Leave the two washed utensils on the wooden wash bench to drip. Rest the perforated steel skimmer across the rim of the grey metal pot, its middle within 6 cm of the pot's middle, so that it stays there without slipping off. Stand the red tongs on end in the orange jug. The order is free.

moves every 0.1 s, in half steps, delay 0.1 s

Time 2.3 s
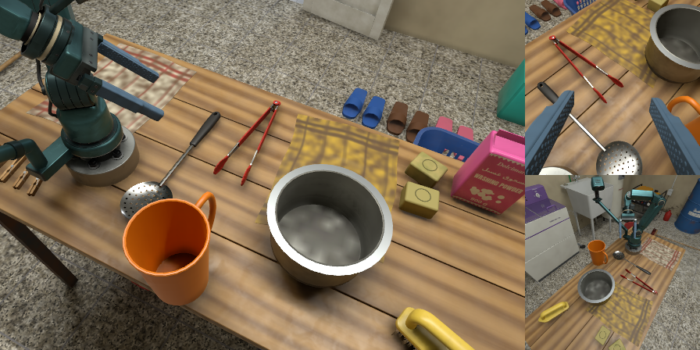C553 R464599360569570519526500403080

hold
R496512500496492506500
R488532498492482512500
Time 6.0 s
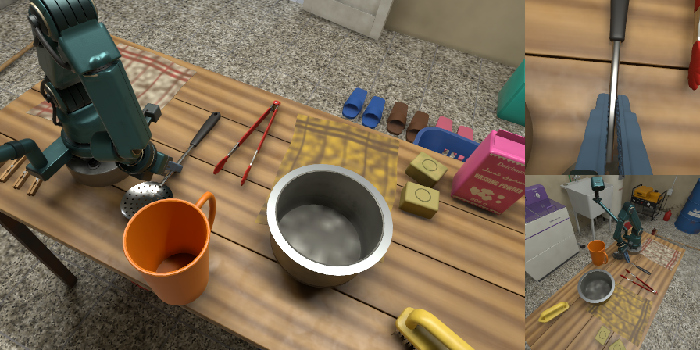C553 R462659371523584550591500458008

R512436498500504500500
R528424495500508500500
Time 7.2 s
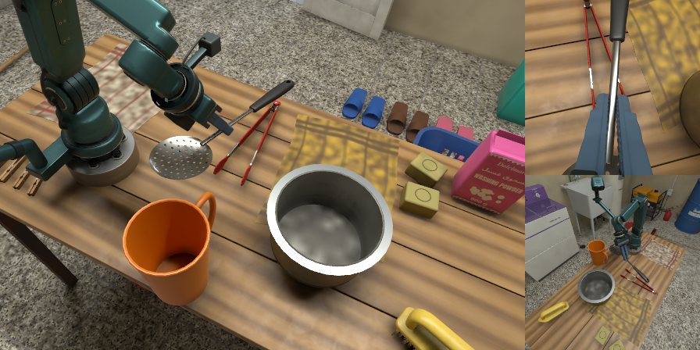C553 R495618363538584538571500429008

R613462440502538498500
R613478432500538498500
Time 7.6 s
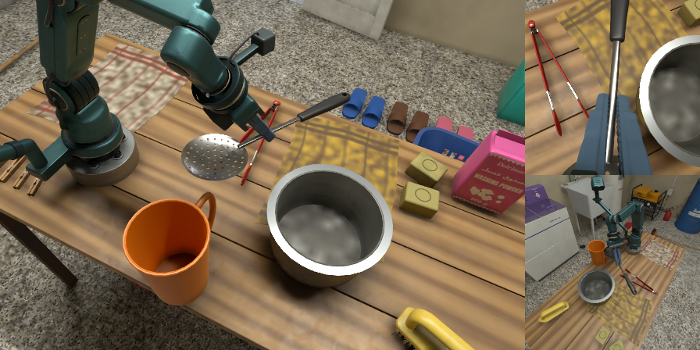C553 R514613352545585529554501416008

R600514426500538498500
R592524428500536498500
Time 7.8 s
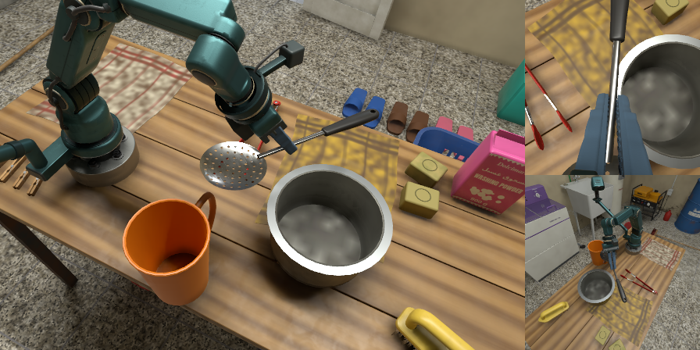C553 R523613346548585524544501410008

R585534432500536498500
R575542438500534496500
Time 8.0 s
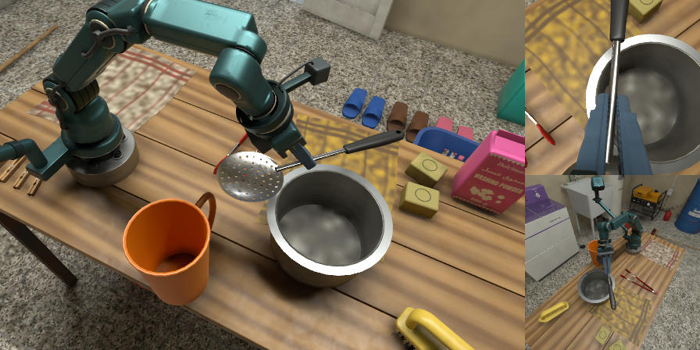C553 R530616340550585519534501406008

R559550449498528496500
R541550461498520498500
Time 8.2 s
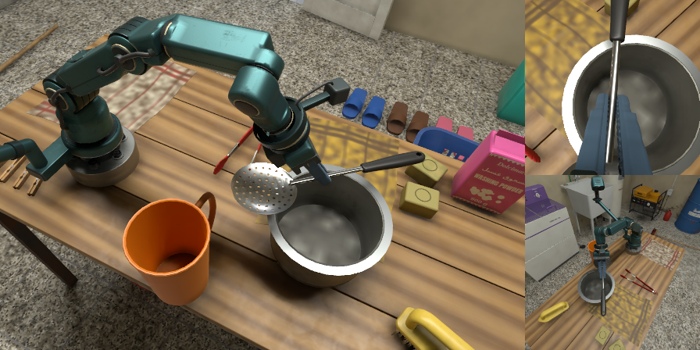C553 R536620335552584514526501403008

R524538477500512498500
hold
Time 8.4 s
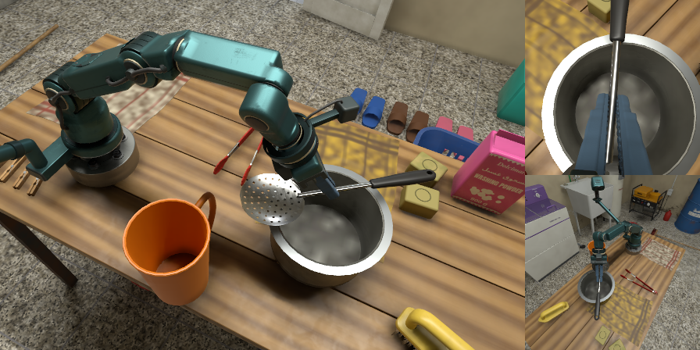C553 R538624333553584512521500402008

R504506496
hold
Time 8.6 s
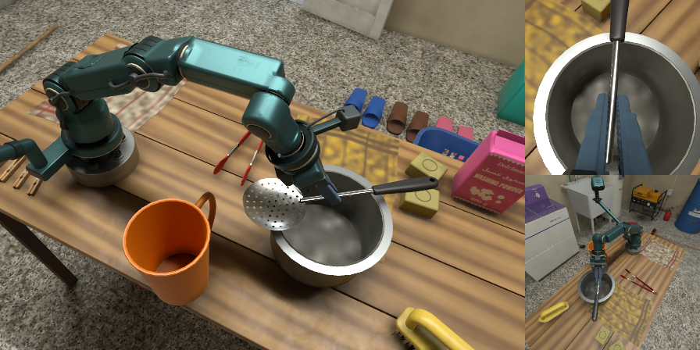C553 R539625333554584511520500402008

hold
R500510502
R500522504
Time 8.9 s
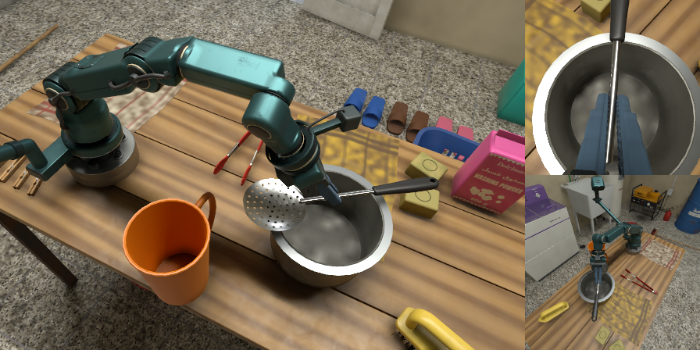C553 R539625332554584511520500402008

R500528504
R498528504
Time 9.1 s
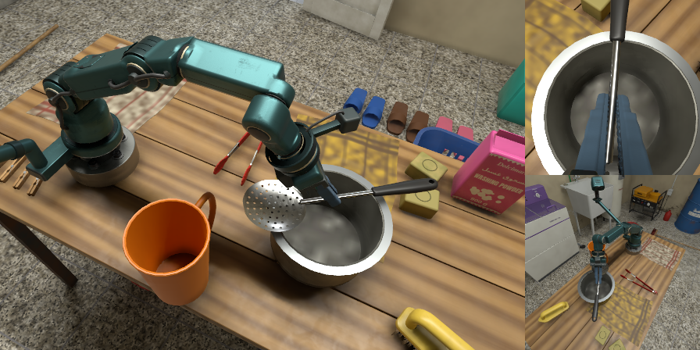C553 R539627333553584511520500402008

R498522504
R498516504
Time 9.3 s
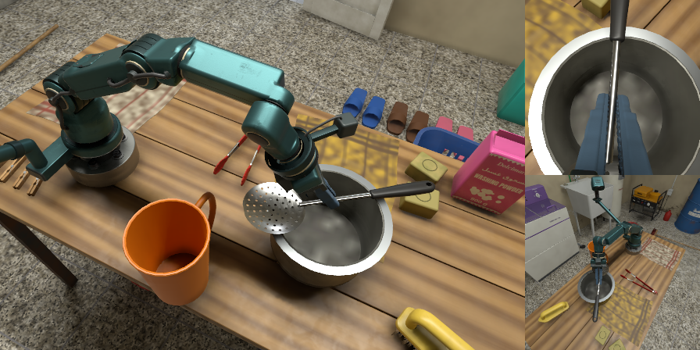C553 R539630333553584511520500402008

hold
R500502500
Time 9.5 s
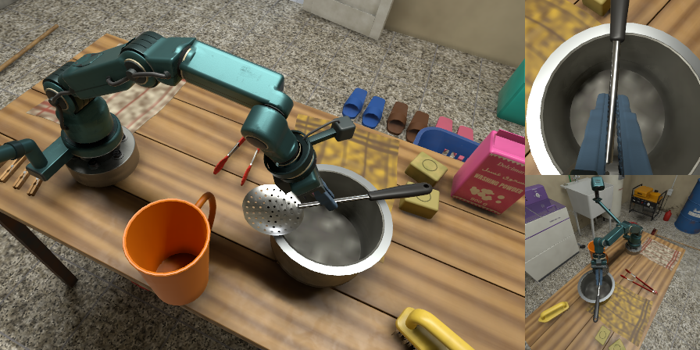C553 R538631334553584511520500402008

hold
hold
R500500500500500500534
